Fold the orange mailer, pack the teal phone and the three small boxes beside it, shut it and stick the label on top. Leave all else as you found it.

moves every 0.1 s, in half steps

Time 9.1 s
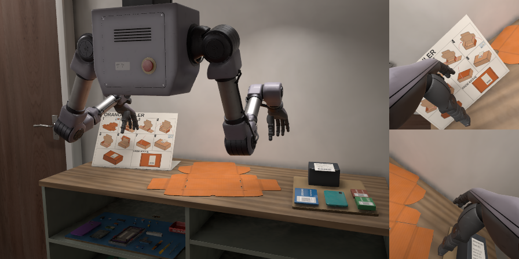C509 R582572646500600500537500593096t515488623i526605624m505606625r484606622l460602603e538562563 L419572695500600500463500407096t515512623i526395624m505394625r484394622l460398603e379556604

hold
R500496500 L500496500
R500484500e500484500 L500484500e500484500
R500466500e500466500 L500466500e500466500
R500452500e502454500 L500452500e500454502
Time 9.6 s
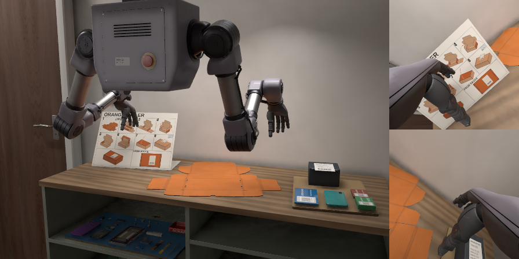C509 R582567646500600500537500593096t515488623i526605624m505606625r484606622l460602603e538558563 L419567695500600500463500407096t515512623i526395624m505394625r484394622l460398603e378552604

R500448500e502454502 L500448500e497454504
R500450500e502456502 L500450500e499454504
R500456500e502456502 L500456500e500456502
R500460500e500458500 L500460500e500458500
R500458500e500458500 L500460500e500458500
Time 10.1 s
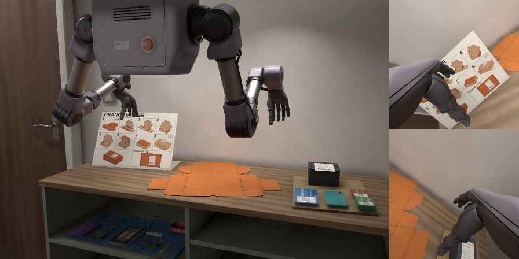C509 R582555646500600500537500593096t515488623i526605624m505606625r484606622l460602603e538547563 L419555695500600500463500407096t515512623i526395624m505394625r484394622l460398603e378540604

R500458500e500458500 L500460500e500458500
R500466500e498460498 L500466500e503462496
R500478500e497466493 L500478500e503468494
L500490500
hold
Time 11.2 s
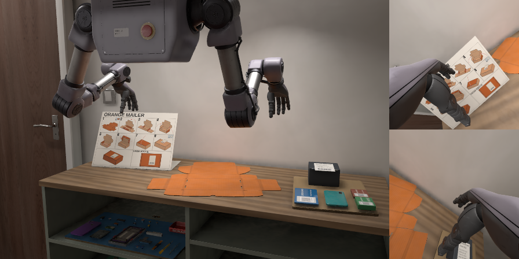C509 R582548646500600500537500593096t515488623i526605624m505606625r484606622l460602603e538538563 L419548695500600500463500407096t515512623i526395624m505403625r484398622l460399604e379532604

Lm500556468r505559477l510546501
Li500501500m500545454r504557451l512561476
Lm500521461r502532448l508544452
Ll503517461
Lm500501494r500501492l500501482
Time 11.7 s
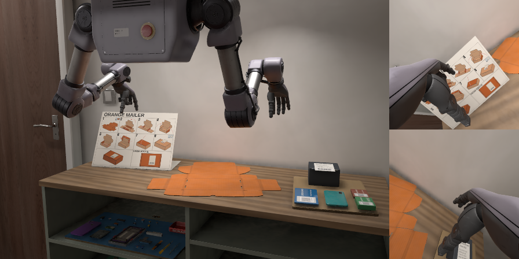C509 R582548646500600500537500593096t515488623i526605624m505606625r484606622l460602603e538538563 L419548695500600500463500407071t515512623i526396624m505456575r489460567l473463564e379532604

Lr500500498l500500495
Lm500500499l500499496
Rm500487500r500495501
Rm500461491r502472499l503485506
Rm500444468r505441477l510455501
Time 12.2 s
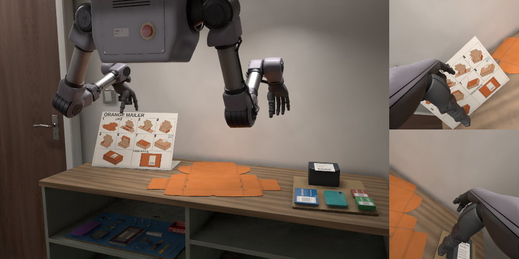C509 R582548646500600500537500593088t515488623i526605624m505577621r486586622l462592608e538538563 L419548695500600500463500407071t515512623i526396624m505456574r489460567l473462560e379532604

Ri500499500m500455454r504443451l512439476
Rm500479461r502469452l508456453
Rr500493470l503483461
Ri500501500m500499494r500500489
Rr500500495l500499494
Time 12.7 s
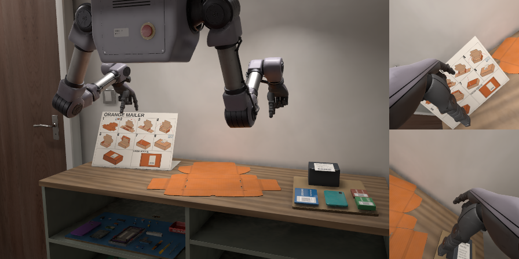C509 R582548646500600500537500593072t515488623i526605624m505544575r489540568l473537563e538538563 L419548695500600500463500407071t515512623i526396624m505456574r489460567l473462560e379532604

R503510496500504498500t500503501i499493501m500500499l500500496 L496508497502496500500t500497501i499507501
R508530489503512494500t500506501i499489501 L488524490506490501500t500494501i499510501
R511558476504520489500t500509501i499488500 L476546477511482504500t500491501i499512501
R514586458506530481500t500510501i499490498 L461564460521474508500t500490500i499510497
R515600444510532471500t500510499i499490493 L454570442528472514500t500490499i499510492
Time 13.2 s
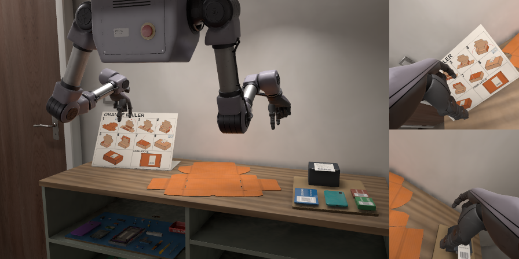C509 R585559642508600502550494587055t515497624i524590625m505544574r489540566l473537560e531541555 L414557691497600509475507403054t515503624i524410625m505456574r489460567l473462560e378535592

R507602430511528461500t500510494i499490489 L449566425533476517500t500490494i499510488
R494588427515514454500t500510490i499491487 L457550414537484519500t500490490i499509488
R473566440515496452500t500510486i499491491 L473526409539496522500t500490487i500505493
R456548453515480454500t500510489i500496496 L494512405537508521500t500490489i500504496
R440534472513466462500t500504494i500497499 L515502409533520521500t500496494i500504499
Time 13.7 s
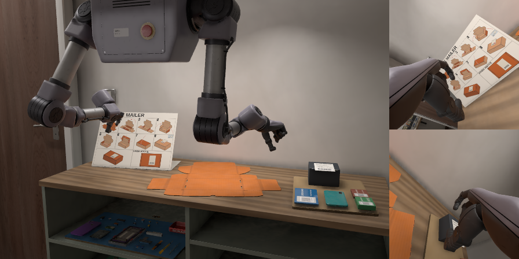C509 R583579626545588514547464581030t515515610i523575610m505544574r489540566l473537560e512544529 L404567670479590539481535408030t515485611i524423610m505456574r489460567l473462560e378533554

R428530484513456474500t500504498 L537502413527532519500t500496498
R420534491513450486500 L554508419519538516500t500498499i500503499r500500499
R418536490513446496500 L562518422510542510500t500497500i500501500
R423530487512444500500 L563530425500542500500
R427518486514444501500t500501500 L565538427492542490500t500499500
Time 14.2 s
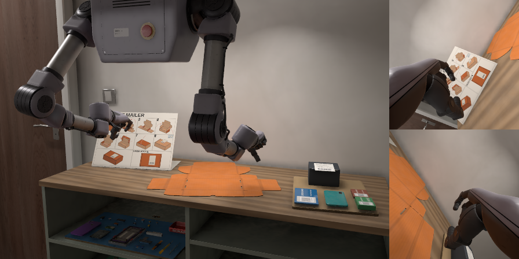C509 R563587624543579544504450587025t515519609i523574610m505544574r489540566l473537560e509541512 L418570648485580558449544426024t515481608i523427610m505456574r489460566l473462560e379523533

R434508483514444501500 L565542427487542483500
R440502484512446500500 L566536433487542481500
R440504482507444497500 L565528437490544478500
R441506478501446494500 L564524445494544480500
R443514471493446493500 L565524447494546487500
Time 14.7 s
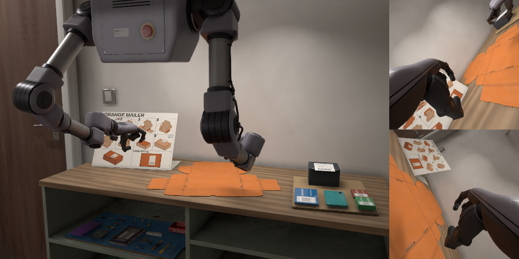C509 R543589619516575565458446573024t516519609i523574610m505544574r489540566l473537560e517539504 L438580629521585549429548448024t516480608i523427610m505456574r489460566l473462560e380520527

R446522463487446491500 L563526449495546495500
R453528456483446493500 L555532447495548503500
R461532448479448494500 L547540446494548509500
R473536440477450494500 L537548444491546515500
R483538431473452493500 L527554444490544519500
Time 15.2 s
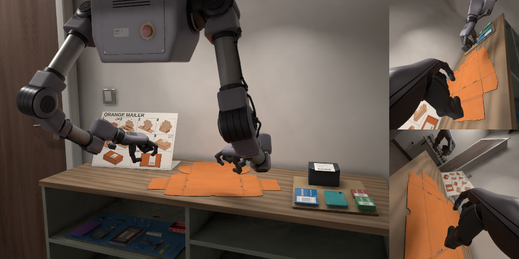C509 R531598605494585553425461553024t516519609i523574610m505544574r489540566l473537560e529537501 L451590613532589532410539480024t516480608i523427610m505456574r489460566l473462560e381524531

R496538426467456492500 L514556446488542520500
R508538418463458491500 L502562447485540524500
R519536414461460489500 L491564451483538527500
R526532419463466489500 L484560456483532527500
R527522436469476492500 L482546468488524522500
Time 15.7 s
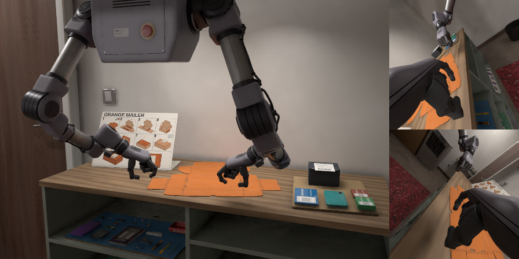C509 R534608582490597520407483533024t516519609i523574610m505544574r489540566l473537560e541534500 L450606598518598511402517507024t516480608i523427610m505456574r489460566l473462560e381528537

R521514453477484494500 L483530481491516515500
R512506478489492496500 L491514492495508507500
hold
hold
hold
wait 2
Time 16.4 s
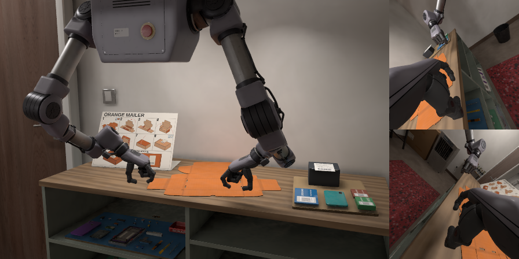C509 R536609578491599512405488529024t516519609i523574610m505544574r489540566l473537560e544533500 L448609597513599507401513512024t516480608i523427610m505456574r489460566l473462560e381529540

B504495505
B512485516
B522473528
B531463538
B536458544
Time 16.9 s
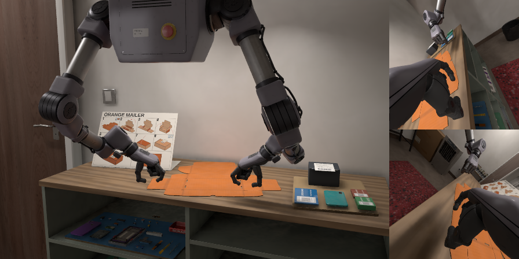C509 R549609589490599511403488521024t516519609i523574610m505544574r489540566l473537560e560533510 L459609600513599509401513503024t516480608i523427610m505456574r489460566l473462560e394529538

B537457546
B536458545
B530465537
B523473528
B512485516
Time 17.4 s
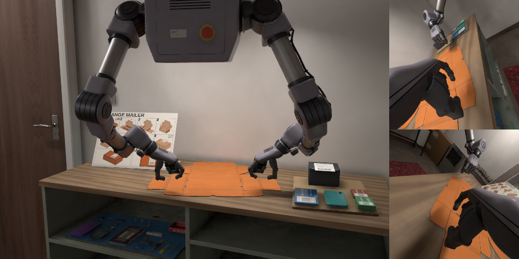C509 R565609610489599510401488507024t516519609i523574610m505544574r489540566l473537560e589533534 L475609608512599510401513489024t516480608i523427610m505456574r489460566l473462560e421529537

hold
hold
hold
hold
hold
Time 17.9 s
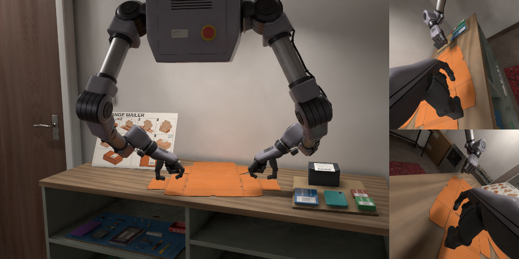C509 R565609609489599510401488507024t516519609i523574610m505544574r489540566l473537560e590533535 L474609608512599510401513489024t516480608i523427610m505456574r489460566l473462560e422529537

hold
R493522493500504500500 L495522505500504500500
R487542485500508500500 L490542510500508500500
R481552482500510500500 L485552513500510500500
R483550482500508500500 L488552512500510502500
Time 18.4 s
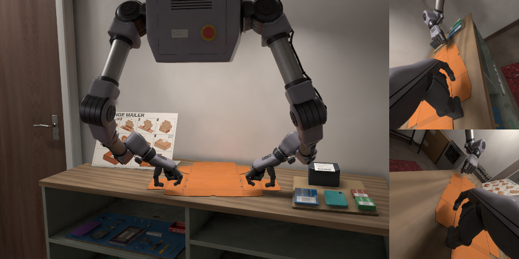C509 R562616607489599510401488512024t516519609i523574610m505544574r489540566l473537560e586535535 L473616609512599510401513494024t516480608i523427610m505456574r489460566l473462560e423532542

R490542490500504500500 L495542507500506502500
R496534497500502500500 L500534502
R498520500 L502520498
R494508501 L506508499
R486504499 L513504498
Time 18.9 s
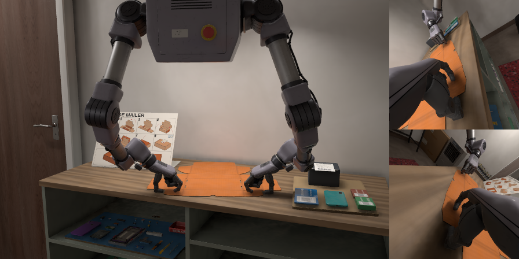C509 R560623606490599510402488514026t515518608i523574610m505544574r489540566l473537560e582536536 L473623610511599509401512496024t515481607i523427610m505456574r489460566l473462560e426535546

R482504501 L518502499
R486502499 L515502499
R492500500 L508498500t500499502
R494492501t501503501 L506490499t501497501
R494480499t501504501 L504480499
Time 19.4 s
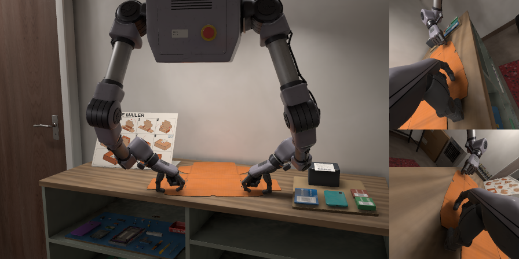C509 R558623606490599510402488514028t515516609i523574610m505544574r489540566l473537560e581537535 L475622610511599509401511496027t515484610i523427610m505456574r489460566l473462560e427535545

R494470501501500504500t501505500 L506470499499500496500t501495499
R490464500t501507499 L510464500499500494500t501494499
R485462501501500506500 L516462499501500494500
R480460500t501509498 L520460500501500494500t501492498
R473464501501500506500 L527464499499500494500t501491498
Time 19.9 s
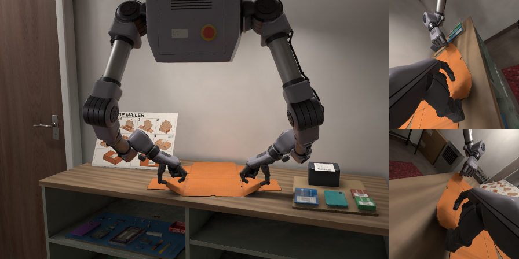C509 R556613606487598511402485513029t515515609i523574610m505544574r489540566l473537560e583534531 L478613610515598510401515497028t515485609i523427610m505456574r489460566l473462560e426533542

R469470502501500506500t501511497 L529470499t501490498
R467476502 L533476498t501490498
R471484501t501508499i500503500 L527484499501498496500t501493499i500497500
R498492500499500504500 L500492500
R529502499500500508500 L469502500499500494500
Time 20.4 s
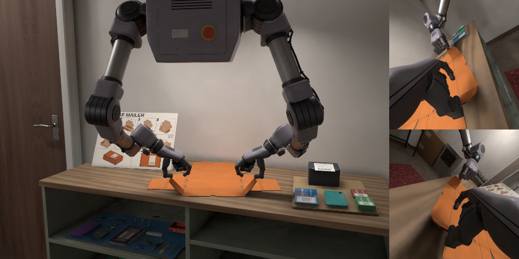C509 R552607606484598511402483513023t516522607i524576610m505544574r489540566l473537560e582534529 L481607610517598509402517496023t516479607i524424610m505456574r489460566l473462560e428532540

R547520499t501501501 L453518501500500492500t500500501i500499500
R547536497501500504500t500495501 L453536503t500504501
R531552498t500494501 L467552502500500498500t499505501
R514556501 L485556501
R504538501500500500500t500497500 L498538500t500502500
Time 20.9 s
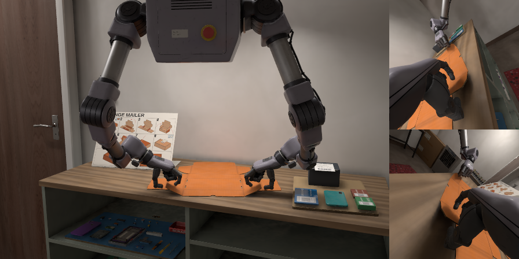C509 R560619606480597512403479513028t516517608i524577610m505544574r489540566l473537560e585535535 L472618610521597509402521496027t515483608i524424610m505456574r489460566l473462560e423533545

L500514500
Lt500501500
hold
hold
hold
R482508501t500503500i500497500 L519508498t500498500i500501500
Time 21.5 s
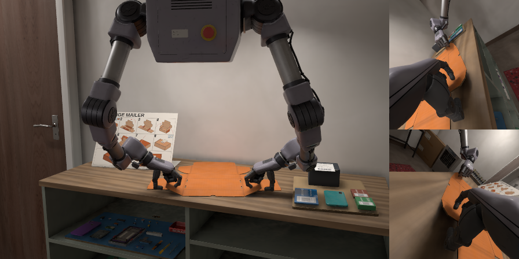C509 R560619606481597512403479513029t516516608i524577610m505544574r489540566l473537560e584536536 L473619610520598509402520497028t515484608i524424610m505456574r489460566l473462560e424534545

R465510501t500501500i500498499l500500499 L537510497t500495500i500503499m500500499l500500499
R463486501t500507499i500493498m500500498r500500498l500500498 L539486499t500497500i500501500m500500501l500501500
R467458502t500501500i500499500m500499500r500499500l500501500 L533458500t500498500i500501500m500500501l500501500
R465450501498500498500t500504500i500497500m500500499r500500499l500501500 L533450498500500502500t500501500i500501500
R461458501499500496500t500498501i500500501m500500501r500500501l500500501 L537458497499500504500l500499500
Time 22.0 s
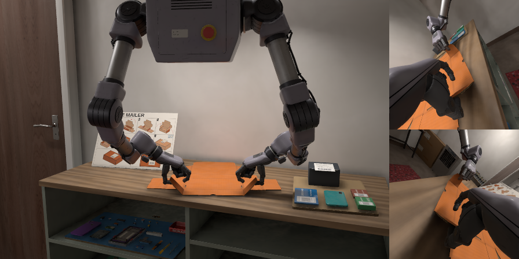C509 R551612606482598511403481513022t516520608i523571609m505543573r489540565l473538559e580536532 L482612610519598509402519496025t515481609i523426609m505456575r489460566l473463559e429534542

R457470502499500496500t500501500i500499500 L543470498501500504500
R455478503499500494500t500504499i500496499m500500499r500500499l500500499 L545478497499500506500t501495499i500503499m500500499l500499499
R475492503499500494500t500511498i499491497m500500497r500500497l500500497 L527492499499500506500t501489498i499509497m500500497r500499498l500500498
R493504503499500496500t501516495i499486494 L507504503499500506500t501483496i499514495r500500497l500500497
Rt501514496i499489495m500500497r500500497l500500498 Lt501484495i499513494m500500497r500500497
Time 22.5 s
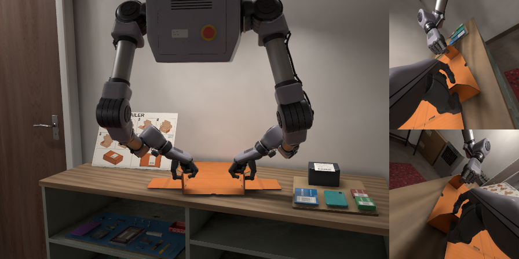C509 R544610607487599510402486513008t516529606i522560605m505544571r489540563l473538557e575536530 L489610610513599509401514496009t516471607i522438605m505456572r489460563l473462557e436534539

Rt501511497i499491497m500500497r500500497l500500498 L498502502t501488496i499510496m500500497r500500497l500500498
Ri500497501m500500497r500500497l500500498 Lt501488496i499505499m500500497r500500497l500500498
Rm500500497r500500497l500500498 Lt501490497i500502502m500500497r500500497l500500498
Rt502509496i500497500m500500497r500501497l500501498 L502500500t501489496i500503501m500500497r500499497l500500498
Ri499493497m500500497l500501498 Lt501491496i500504500m500500497r500499497l500499498
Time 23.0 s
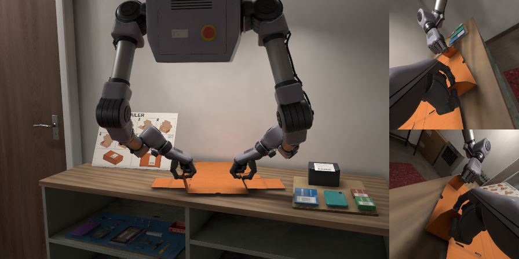C509 R544610607487599510402486513000t516536605i522556606m505545567r489540559l473538554e575536530 L489610610513599509401514496000t517464606i522445604m505454570r489460559l473462554e436534540

Rt502513495i499487494m500500497r500501498l500501498 Lt501485494i499509497m500500497l500499498
Rm500500497r500501498l500501498 Lt501484493i499509497m500500497r500499498l500499498
Rt502514495i499487493 Lt502483493i499508497m500500497
Rt502515494i499488493r500501499l500501499 Lt502483491i499511494m500500498r500499499l500499499
Rt502516493i499488493 Lt503483491i499512493m500501498r500499499
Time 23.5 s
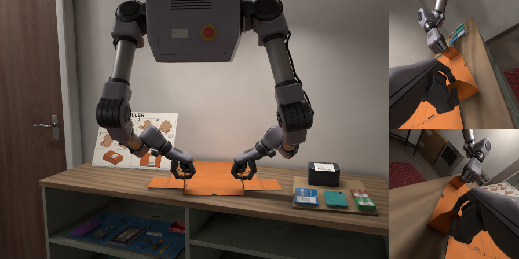C509 R544610607487599510402486514000t516537607i521552606m505544563r488542556l472540551e575536530 L489610610513599509401514496000t516462608i521448607m505453565r488458556l472460551e436534540

Rr500501500 Lt503482490i499513492m500501498l500499499
Ri499487492
hold
R498498498500500500500 L498498498
R495494495 L496494497500502500500
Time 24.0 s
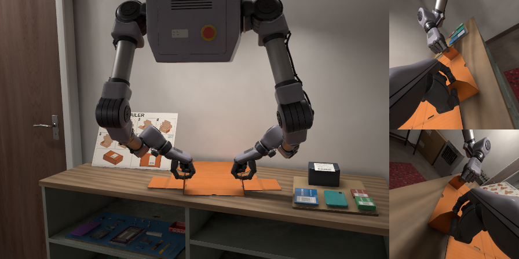C509 R544609607488599510402486514000t516537608i521551607m505544563r488543556l472540551e575536529 L489609610513599509401514496000t516462608i521448607m505454564r488457555l472460551e436534539

R488494490500502500500 L491492494500504500500
R481496482502504500500 L483494493500506500500
R474498477502506502500 L476498489502508498500
R469498472500508502500 L472500486502510498500i499514490m500501499
R467500469500508500500 L472500486500510500500
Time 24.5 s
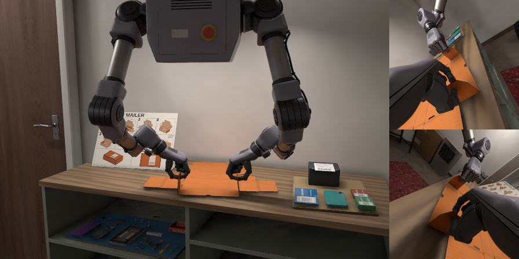C509 R538609601489599511403486520000t516537608i521551607m505544563r488543556l472540551e570534523 L483609607514599509401514502000t516462608i521448607m505455563r488457555l472460551e431532539

R467500469500508500500 L472500486500510500500
R469500472500506502500 L472500486500510500500
R472500474500506502500 L474500487500508500500
R477500479 L481498490500506500500
R484500487502504500500 L489498494500506498500
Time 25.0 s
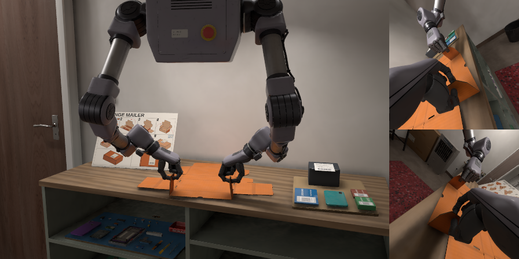C509 R531609594489599512404486525000t516537608i521551607m505544563r488543556l472540551e563530516 L477609604514599508401513507000t516462608i521448607m505455563r488457555l472460551e424530538

R491500494t501509496i499493496 L494500499t502491495i500507495
Rt500501500i500499500 Lt500499500i500501500
Rt500499500i500501500 Lt500501500i500499500
R500500500
Rt500499499i500501499 L500500500t500501500i500499500
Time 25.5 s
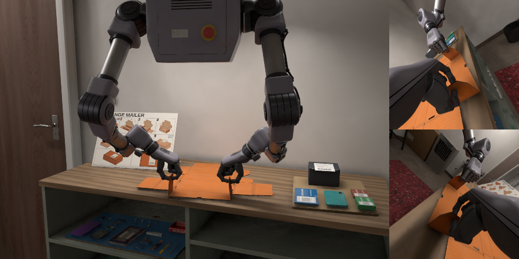C509 R530609594489599513405486526000t515536608i521553607m505544563r488543556l472540551e562530515 L476609604515599508401514509000t516463609i521447608m505455563r488457555l472460551e423530539

Ri500501500 Li500499500
Rt500495500i500505500m500500501 Lt500505500i500495500m500500501r500500501
Rt500490501i501510501m500499505r500498504l500499504 Lt500509500i501491501m500501505r500502505l500501504
Rt500490502i501509502m500498507r500497506l501498505 Lt500511500i501491501m500502507r500503506l501503505
Rt500493500i500506502m500499507r500497507l501498506 Lm500501507r500502507l501502506
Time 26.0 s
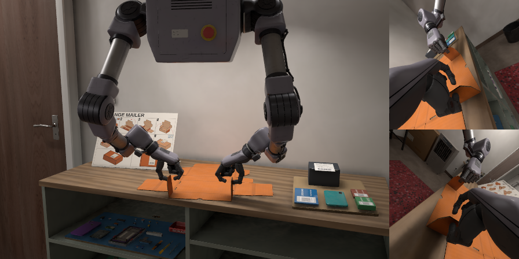C509 R530609594489599513404486526013t515525609i522562609m505543569r489540561l473538555e562530515 L476609604515599508401514509012t515474609i522437609m505457568r489460561l473462555e423530539

Ri500503501m500500506r500499506l500499504 Lt500504499i500497501m500500506r500501505l500501505
Rl500500503 Lr500500504
R498500500t500503499 L502500500t500499499m500500503l500500502
R494502501t500504500 L506502499t500498498
R487504504r500500501 L515504497t500497499
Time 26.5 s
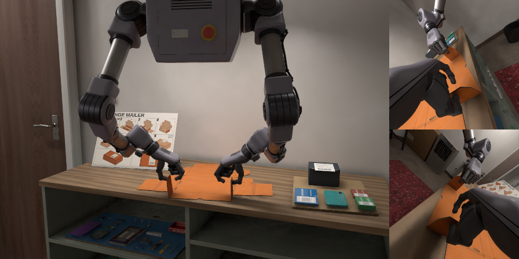C509 R530609594489599513404486526013t515526608i522564609m505543574r489540565l473538559e561530515 L477609603515599508401514509014t515475607i522436609m505457574r489460566l473462559e424531539

R479508504t500503500 L521508496t500497499
R469508504 L532508494
R458506506 L540506491t501497500
R456508506t501499500i500497501 L545510490t500501501i500501500
R460518505t501503499i500497499r500500499 L538520491t501497500i500504499m500500499
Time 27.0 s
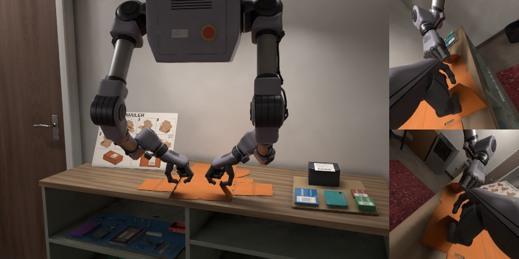C509 R520611595489599513404486526012t515527609i522563610m505543574r489540566l473538559e552531517 L486612602515599508401514509012t515474608i522436609m505457574r489460566l473462559e433532537

R466528506t501504498i500497498m500500498r500501498l500500499 L532528492i500504498m500500498r500500498l500500498
R475534505t500506498i500497498r500500497l500500498 L525532495t501496499i500504498m500500497
R481534502i500497499m500500497r500500497l500500498 L519532498t500496499i500502499r500499498
R487528502t500504500m500500497r500500498l500500498 L513528498i500502500m500500498r500499498l500500499
R494524501t501504500i500497500r500501498l500501498 L506524499t500496500i500503500m500500498l500499498
